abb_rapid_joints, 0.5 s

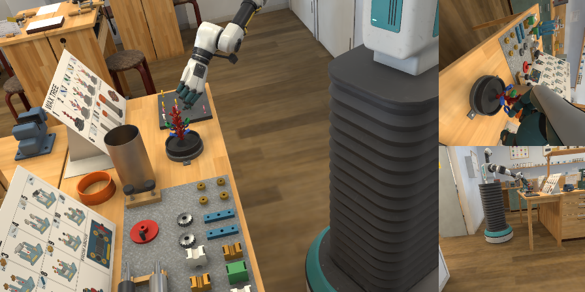R joints -24 79 117 51 -29 -36, 452 -438 985, 50 -41 -76, 49 86 -14, 13, tips 15 27 124, 15 66 126, 6 43 74, -10 40 66, -21 39 60. Torso joints 414. Base. Camera 870 633 1657, -34 -72 -60, -83 53 -16
MoveAbsJ [-23.7,79.3,116.7,50.9,-29.2,-36.3], vmax, fine, tool0;
g_MoveTo 13.1;
Set_thumb [15.5,26.8,123.9];
Set_index [15.4,66.4,125.5];
Set_middle [6.1,43.4,74.0];
Set_ring [-9.5,40.1,65.6];
Set_little [-21.5,38.9,59.6];
Set_torso [414.1];
Set_base [0.0,0.0,0.0];

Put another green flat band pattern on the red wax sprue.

MoveAbsJ [-15.2,78.8,101.9,73.2,-46.6,-52.0], vmax, fine, tool0;
g_MoveTo 13.3;
Set_thumb [15.5,26.7,123.9];
Set_index [15.3,66.4,125.3];
Set_middle [5.7,43.3,73.7];
Set_ring [-9.6,40.1,65.4];
Set_little [-21.3,39.2,59.0];
Set_base [0.0,-0.1,0.0];
